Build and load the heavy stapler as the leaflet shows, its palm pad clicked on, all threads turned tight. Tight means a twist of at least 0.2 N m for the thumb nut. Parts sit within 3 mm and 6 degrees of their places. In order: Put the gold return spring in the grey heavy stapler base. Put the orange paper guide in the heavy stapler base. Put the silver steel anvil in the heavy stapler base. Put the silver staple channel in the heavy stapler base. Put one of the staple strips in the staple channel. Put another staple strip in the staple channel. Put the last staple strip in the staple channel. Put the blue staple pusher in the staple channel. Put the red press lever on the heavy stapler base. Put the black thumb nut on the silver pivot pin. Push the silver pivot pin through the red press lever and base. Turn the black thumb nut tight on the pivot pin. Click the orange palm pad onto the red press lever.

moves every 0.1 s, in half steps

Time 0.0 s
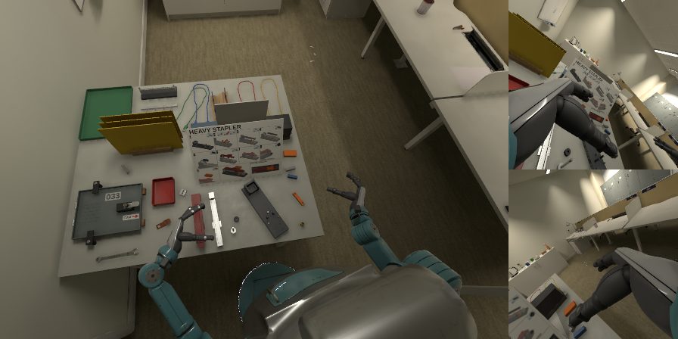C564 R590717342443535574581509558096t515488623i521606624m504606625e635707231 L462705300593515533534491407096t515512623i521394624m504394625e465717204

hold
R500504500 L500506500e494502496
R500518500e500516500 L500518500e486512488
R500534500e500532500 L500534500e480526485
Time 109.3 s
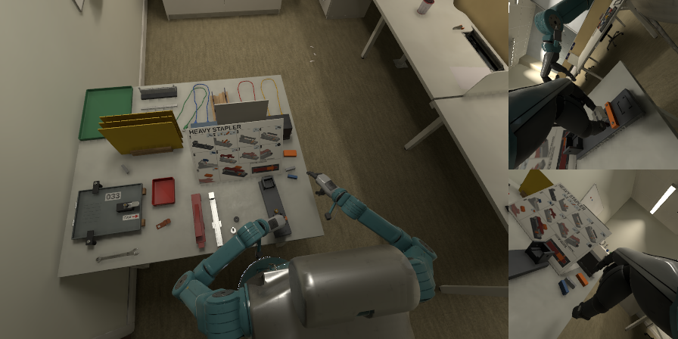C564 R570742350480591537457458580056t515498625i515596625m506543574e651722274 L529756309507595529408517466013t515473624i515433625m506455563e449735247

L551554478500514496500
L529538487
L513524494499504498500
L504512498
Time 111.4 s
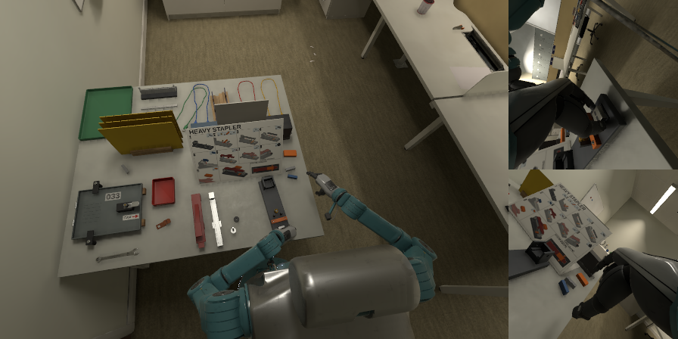C564 R570742350480591537457458580056t515498625i515596625m506543574e651722274 L537769306489590542403500474013t515473624i515433625m506455563e460740244

hold
hold
Lt500493498i501508498
Lt500501500i500501500
Li500499500
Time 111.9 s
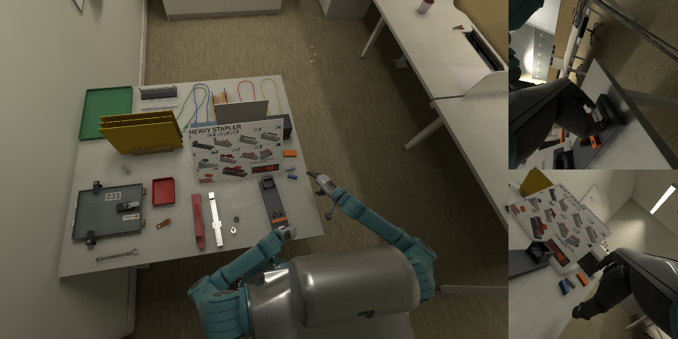C564 R570742350480591537457458580056t515498625i515596625m506543574e651722274 L538769306489590542403500474016t515475624i515433625m506455563e460740244

Lt500501500i500498500
Lt500501500i500498500
Lt500502500i500497500
Lt500505500i500495500m500501504
Lt500504500i500496500m500502507
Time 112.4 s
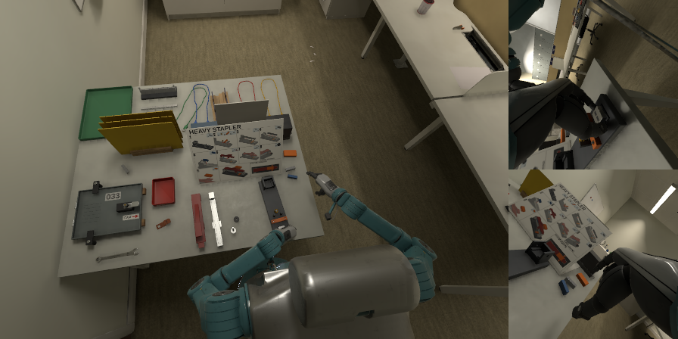C564 R570742350480591537457458580056t515498625i515596625m506543574e651722274 L538769306489590542403500474021t515478624i515428626m506456565e460740244

Li500498500m500501509
hold
Lm500499504
hold
Lm500500502
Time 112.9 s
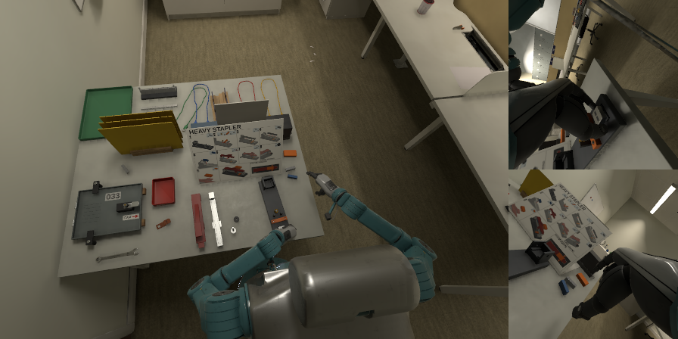C564 R570742350480591537457458580056t515498625i515596625m506543574e651722274 L538769306489590542403500474023t515480624i515427626m506457574e460740244

hold
hold
L500484500
L500466500
L500458500
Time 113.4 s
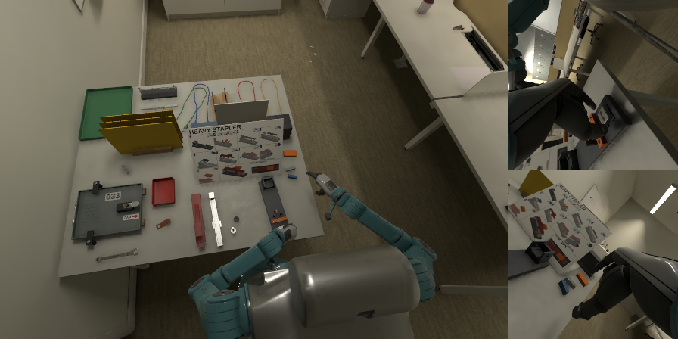C564 R570742350480591537457458580056t515498625i515596625m506543574e651722274 L538764305489590542403500474023t515480624i515427626m506457574e460740245

L500462500
L501476502
hold
L500500500
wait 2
Lt500503501i500495501m500500504
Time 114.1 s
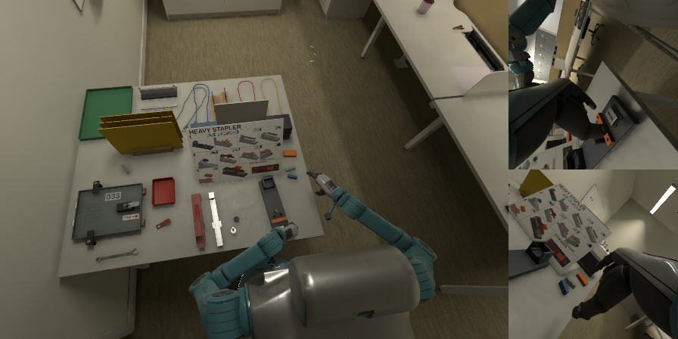C564 R570742350480591537457458580056t515498625i515596625m506543574e651722274 L538760306489590542403500474023t515480624i515427626m506457574e461739247

Lt500513502i501484502m499495523
Lt500524501i501475500m497472544
Lt500527498i505476498m497448544
Lt500520497i506483497m497448527
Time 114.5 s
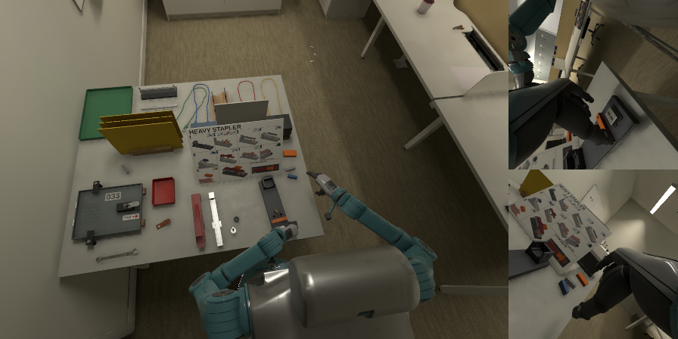C564 R570742350480591537457458580056t515498625i515596625m506543574e651722274 L538760306489590542403500474069t515502626i517403626m503433618e461739247

Lm501462508
Lm501481500
hold
hold
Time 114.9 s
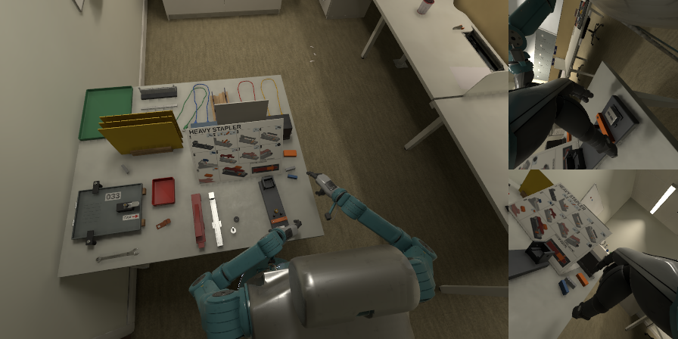C564 R570742350480591537457458580056t515498625i515596625m506543574e651722274 L538760306489590542403500474096t515512623i521395625m504394625e461739247

hold
hold
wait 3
L486492504498500501500t500491501i500505501m500505500
L468484507496500500500t500485501i500511501m500511500
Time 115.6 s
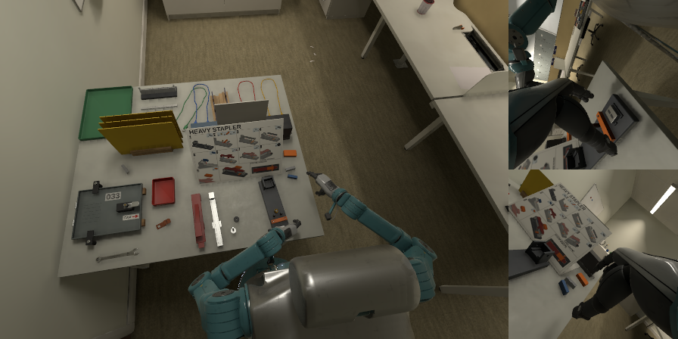C564 R570742350480591537457458580056t515498625i515596625m506543574e651722274 L536759306489590541403500474094t515507624i521399626m504396625e461739247

L444474516490502498500t500485501i500511500m500512500
L424466520488502497500t500488500i500507499m500512500
L408468524485502496500t500487500i500507499m500512500
L400474526483502496500t500487500i500511500m500512500e423456509
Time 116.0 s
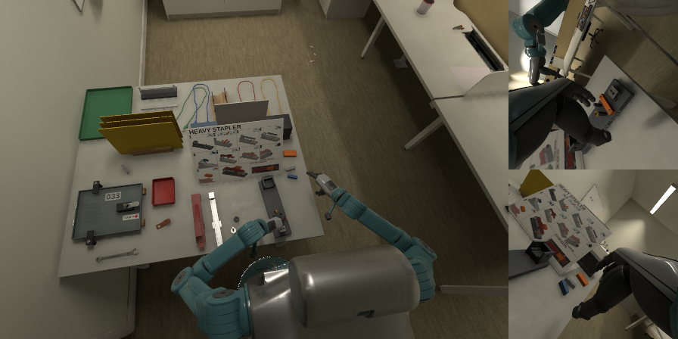C564 R570742350480591537457458580056t515498625i515596625m506543574e651722274 L519753310492594533403500476063t515490624i521411625m504412625e447733251

L396482527481500497500t500488500i500512500m500512500
L394490526481500497500t500497500i500512500m500512500
L394496526483502496500t500498500i500505500m500505500
L394500526482502495500t500498500i500505500m500505500
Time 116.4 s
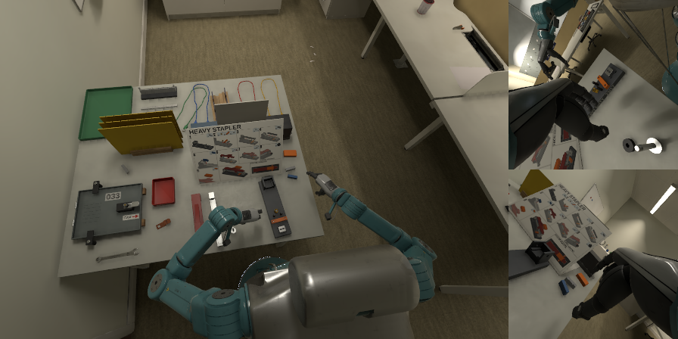C564 R570742350480591537457458580056t515498625i515596625m506543574e651722274 L496751315495598520403500477044t515483624i521423626m504424625e432722250

L395506528482502495500
L396512527483502496500t500499500i500503500m500501500
L398524527481500497500t500493499i500506499m500503499
L404532524483500496500t500499500i500502500m500501500
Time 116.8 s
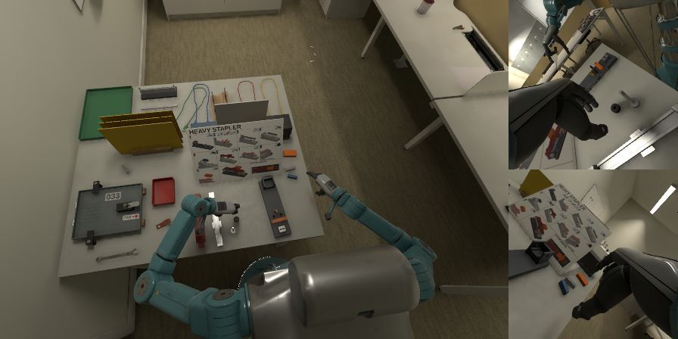C564 R570742350480591537457458580056t515498625i515596625m506543574e651722274 L473755321499600507403500477036t515479624i521429625m504427625e424713250

L419540520486502497500i500499500
L435542517489502500500
L461536510494500501500m500499500
L482524503
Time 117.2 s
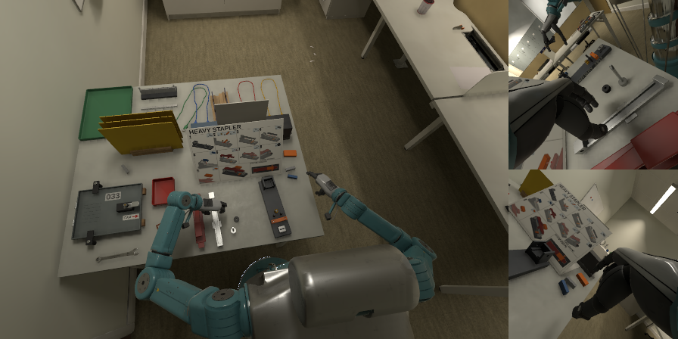C564 R570742350480591537457458580056t515498625i515596625m506543574e651722274 L462762324500600500402500478038t515480624i521426625m504426625e425713252

L494512501498500501500
hold
hold
hold
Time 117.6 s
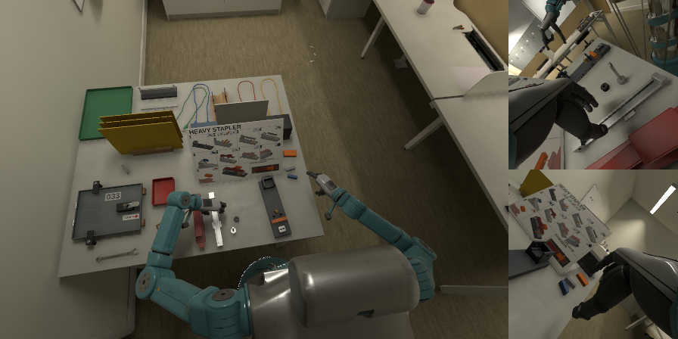C564 R570742350480591537457458580056t515498625i515596625m506543574e651722274 L461763324500600500402500478039t515480624i521426625m504426625e425713253

L500512496
L501526493
L502538490502500499500
L502542490t500497500i500503500m500502500
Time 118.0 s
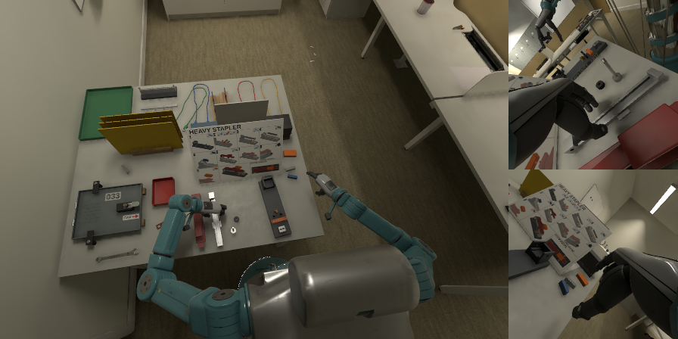C564 R570742350480591537457458580056t515498625i515596625m506543574e651722274 L462769322500600500402500478039t515480624i521426625m504426625e426715251

L502536495t500495500i500505500m500505500
L502524499501498502500t500495500i500505500
L500512500t500495500i500505500m500505500
L499504498500500500500t500496500i500505500m500505500
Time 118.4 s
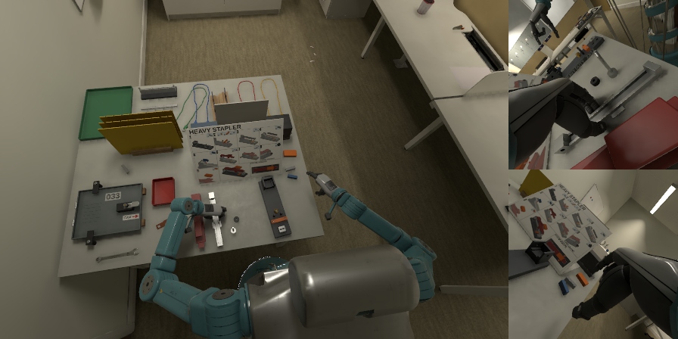C564 R570742350480591537457458580056t515498625i515596625m506543574e651722274 L462774322499600501403500478027t515474624i521433625m504432625e427717250

Lt500496500i500505500
Lt500496500i500505500m500505500
Lt499500500i500500499m500505500
Lt500497499i500503499m500501500
Lt501488497i499507498m500502499
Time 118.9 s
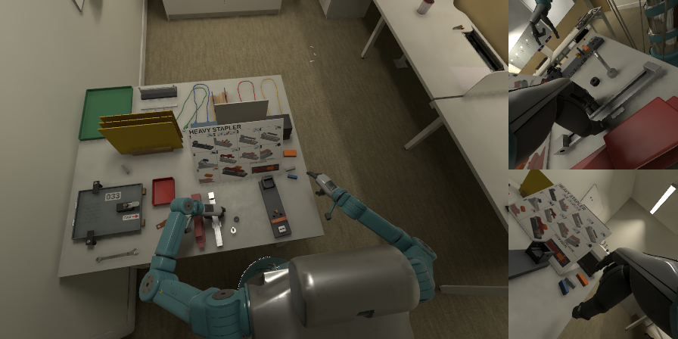C564 R570742350480591537457458580056t515498625i515596625m506543574e651722274 L462774322500600501402500478022t515473625i521436625m504436626e427717250

Lt502481494i499511497m500503498
L500498500t502479493i499512496m500505497
L501490502t502480494i500513496m500506498
L503476501
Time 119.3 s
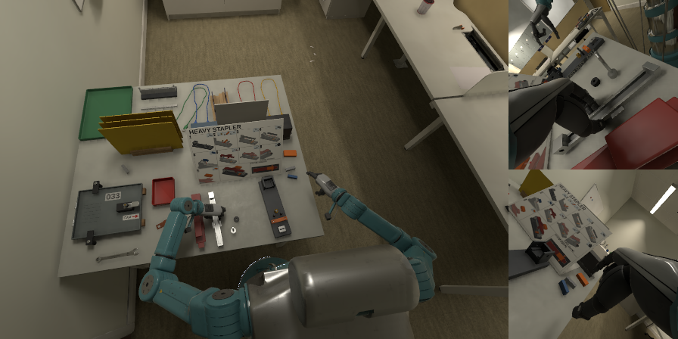C564 R570742350480591537457458580056t515498625i515596625m506543574e651722274 L462773322500600501402500478020t515471624i521436625m504435625e427716250

L512454503m501506498
L521434504
L536420508501500497500
L548412510500500496500
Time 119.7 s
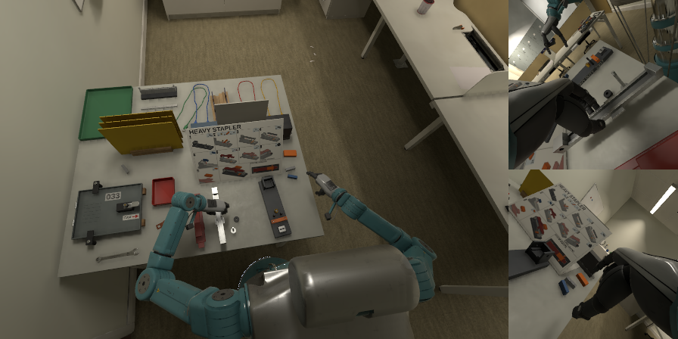C564 R570742350480591537457458580056t515498625i515596625m506543574e651722274 L468758323501600501403501478020t515471624i522436625m505435625e425714252

L558416512500498496500
L565422513502498495500
L576434515501500493500
L583444516501500493500
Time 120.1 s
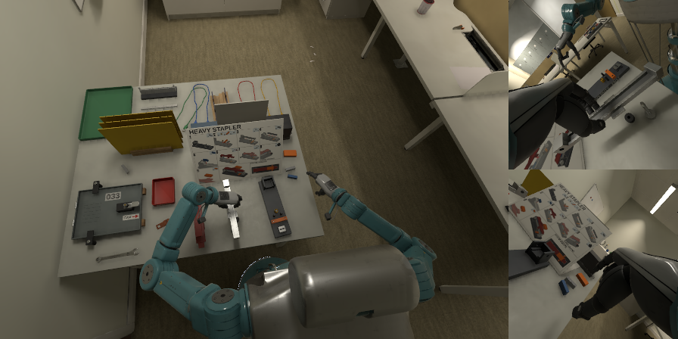C564 R570742350480591537457458580056t515498625i515596625m506543574e651722274 L483743326505600502403505477020t515471624i522436625m505435625e427713259

L590456518501498493500
L596466520501498493500
L600478520501498491500
L600490520502498490500
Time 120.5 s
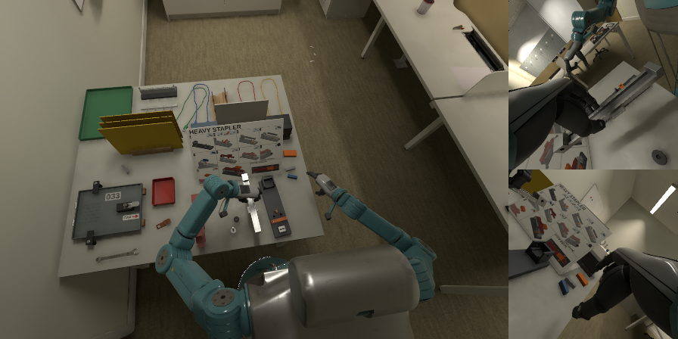C564 R570742350480591537457458580056t515498625i515596625m506543574e651722274 L501737330509600502403509476020t515471624i522436625m505435625e436716270

L595510518503500492500
L590526518503500492500
L581546515501498493500
L569562514502498495500e555534500
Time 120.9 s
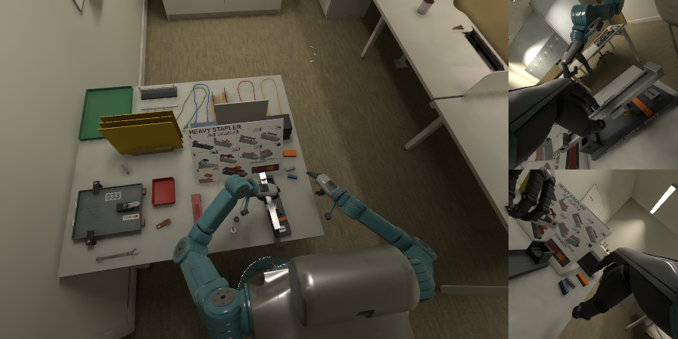C564 R570742350480591537457458580056t515498625i515596625m506543574e651722274 L521742333514599504404515475020t515471624i522436625m505435625e448721276

L555564511
L540558507501500497500
L521540504501500497500
L507524501
